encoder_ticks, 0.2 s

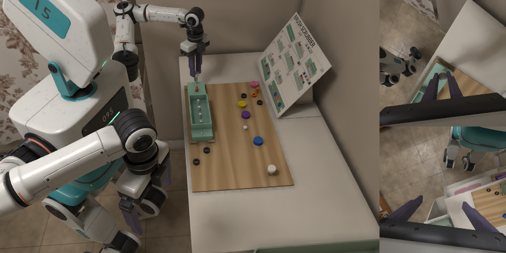R joints 142 37 -113 98 -49 97 -126, 400 -184 284, 0 0 -100, 0 100 0, 128. L joints 78 126 -70 121 -79 94 157, 188 537 109, 0 0 -100, 35 94 0, 27. Torso joints 273. Base. Camera 641 -458 926, -30 61 -73, 91 42 -2
3665,2475,761,3160,1487,3146,617,128,2931,3477,1251,3426,1155,3123,3835,27,273,0,0,2048

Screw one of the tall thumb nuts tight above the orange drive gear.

3665,2475,760,3160,1487,3146,617,128,2928,3475,1250,3427,1153,3121,3849,0,273,0,0,2048
